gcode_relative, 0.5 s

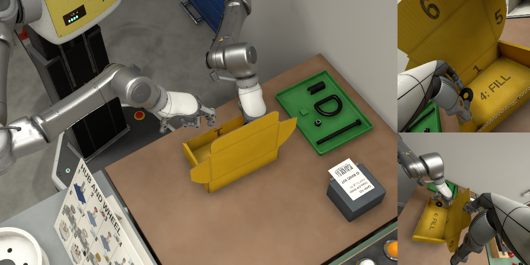R 565 -31 327, 0 0 -100, 55 84 0, 104, tips 9 -10 133, 26 112 135, 7 113 135, -11 43 72. L 588 184 95, 0 0 -100, -92 39 0, 17, tips 16 -27 122, 18 -72 124, 7 -49 68, -11 -46 61. Base. Camera 1267 -539 1646, -42 33 -85, 68 73 -5

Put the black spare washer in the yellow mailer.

T1 G91 G1 X0.1 Y-0.4 Z0.0
T2 G91 G1 X-19.1 Y-112.8 Z12.4 A0.1 B0.0 C-1.1 S1.9
